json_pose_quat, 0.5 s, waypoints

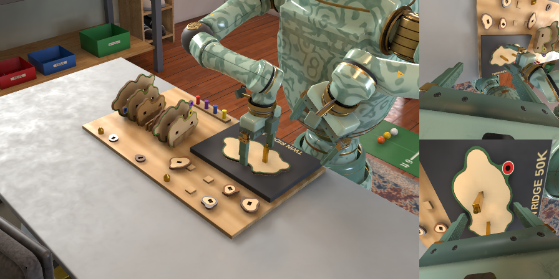R 424 67 49, -1 0 -100, -99 -17 1, 103. L 457 248 204, -7 -43 -90, -8 -90 43, 110. Base. Camera 1154 757 755, -53 -64 -56, -78 62 3
{"right": {"position": [0.424, 0.067, 0.049], "rotation": [0.003, 0.765, -0.644, -0.001], "gripper": 0.103}, "left": {"position": [0.457, 0.248, 0.204], "rotation": [0.220, 0.974, -0.049, -0.026], "gripper": 0.110}, "base": [0.000, 0.000, 0.000]}

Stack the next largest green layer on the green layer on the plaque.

{"right": {"position": [0.441, 0.019, 0.134], "rotation": [0.002, 0.826, -0.564, -0.001], "gripper": 0.046}, "left": {"position": [0.456, 0.228, 0.212], "rotation": [0.230, 0.972, -0.049, -0.027]}}
